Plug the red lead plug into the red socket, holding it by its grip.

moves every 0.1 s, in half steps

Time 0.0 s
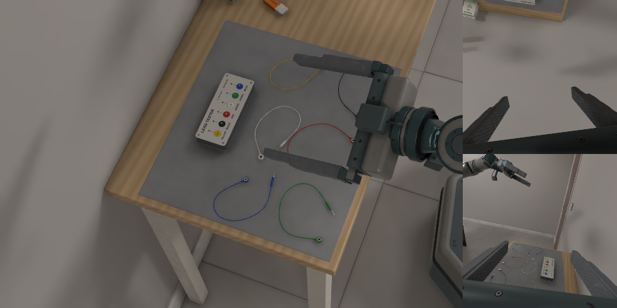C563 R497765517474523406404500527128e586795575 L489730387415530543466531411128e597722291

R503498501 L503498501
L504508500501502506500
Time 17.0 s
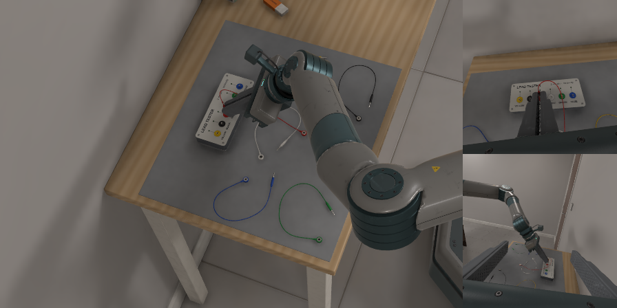C563 R497765517474523406404500527128e587795575 L458835448439577521533500594004e526755357

L502490499
L503492498
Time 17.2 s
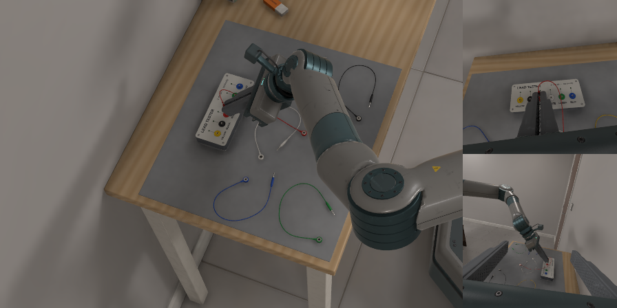C563 R497765517474523406404500527128e587795575 L458834448439577521533500594004e526754357

hold
hold
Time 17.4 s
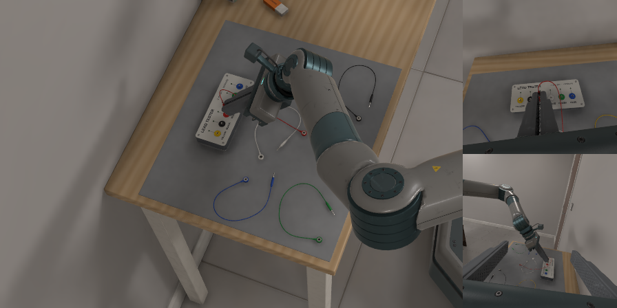C563 R497765517474523406404500527128e587795575 L459834448440577521533500594004e526754357

L502498499
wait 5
L504498500
L504502500
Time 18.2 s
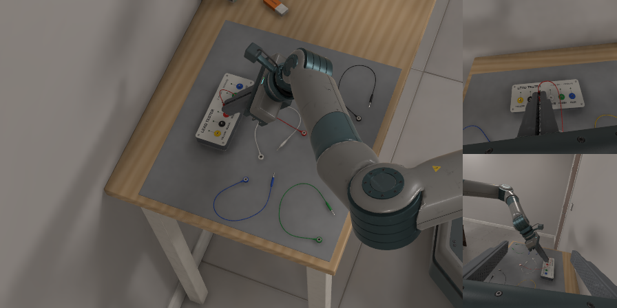C563 R497765517474523406404500527128e587795575 L459834448440577521533500594004e526754357

L503506498
L503508498
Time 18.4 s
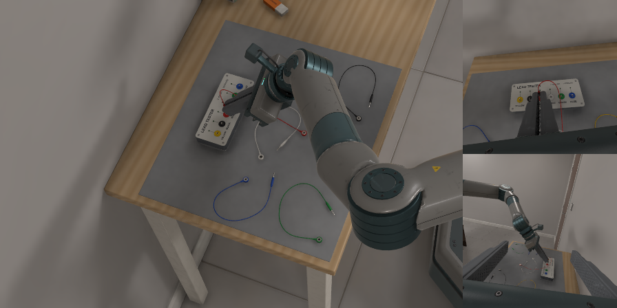C563 R497765517474523406404500527128e587795575 L459835448440577521533500594004e526754357

L502508499
L502508499
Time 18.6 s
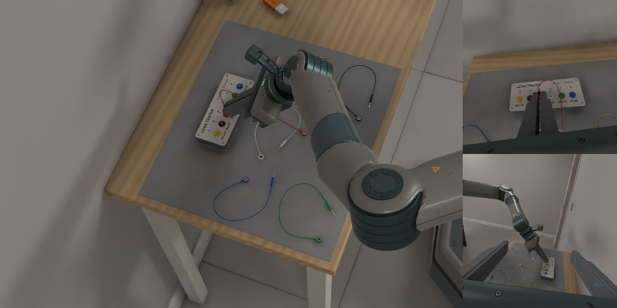C563 R497765517474523406404500527128e587795575 L459835448440577521533500594004e526755357

L502508499
L502506499
